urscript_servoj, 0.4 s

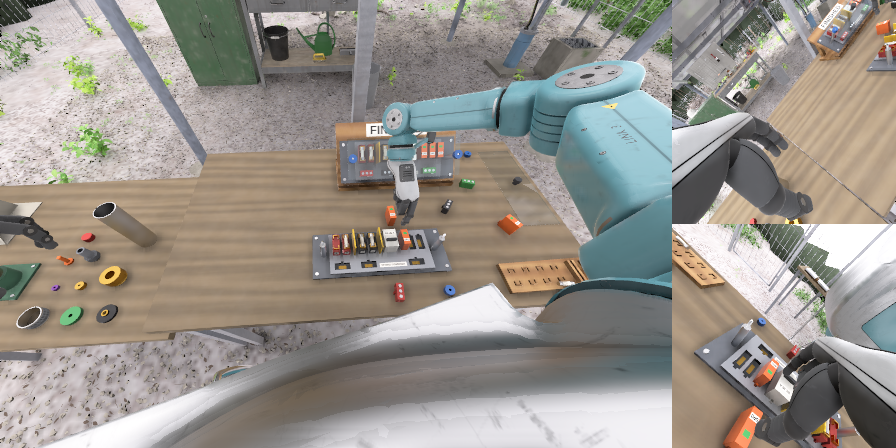R joints 91 41 -115 75 121 -91 -140, 406 -299 99, -1 0 -100, -97 23 1, 46, tips 15 5 124, 15 89 125, 6 43 73. L joints 62 99 -58 119 101 -50 -11, 388 401 263, 1 0 -100, -87 50 -1, 66, tips 15 -6 124, 21 -88 125, 4 -87 125. Torso joints 384. Base. Head -18 57. Camera 111 -21 587, 52 -17 -84, -31 -95 0
servoj([1.5837, 0.7241, -2.0032, 1.3140, 2.1037, -1.5902, -2.4361]) # right
rq_move(132) # right
set_thumb([0.015, 0.005, 0.124]) # right
set_index([0.015, 0.089, 0.125]) # right
set_middle([0.006, 0.043, 0.073]) # right
servoj([1.0793, 1.7264, -1.0188, 2.0818, 1.7548, -0.8805, -0.1893]) # left
rq_move(79) # left
set_thumb([0.015, -0.006, 0.124]) # left
set_index([0.021, -0.088, 0.125]) # left
set_middle([0.004, -0.087, 0.125]) # left
set_torso([0.384])
set_base([0.000, 0.000, 0.0000])
set_head([-0.3127, 0.9934])

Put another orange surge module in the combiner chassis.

servoj([1.5020, 0.5945, -1.9934, 1.0451, 2.1090, -1.6178, -2.5738]) # right
rq_move(134) # right
set_index([0.015, 0.088, 0.125]) # right
set_middle([0.006, 0.044, 0.074]) # right
servoj([1.0806, 1.7267, -1.0173, 2.0814, 1.7570, -0.8825, -0.1899]) # left
set_base([0.000, 0.000, -0.0001])
